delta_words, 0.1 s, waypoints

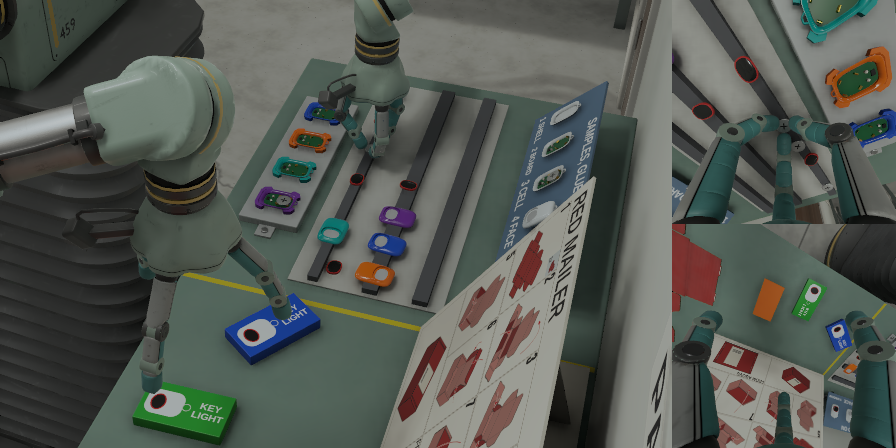R -119 726 687, 0 100 0, 36 0 93, 142, tips 0 -82 147, 71 41 147, -71 41 147. L 70 932 1230, 0 100 0, -96 0 30, 14, tips 0 15 147, 13 -7 146, -13 -8 146. Camera 946, 1 66 75, 100 -2 0

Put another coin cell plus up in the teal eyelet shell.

R right 0 tipaway 0 L down 1 tipaway 0 close 5t500496500i496501500m503502500
